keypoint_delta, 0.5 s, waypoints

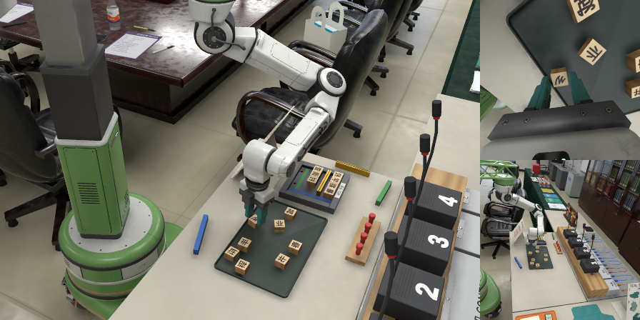R 72 1002 1043, 0 100 1, 70 0 -71, 39. Base. Camera 1042, 2 61 80, 100 -3 0

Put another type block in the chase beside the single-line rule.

R501511500510500488488500511 B500500500
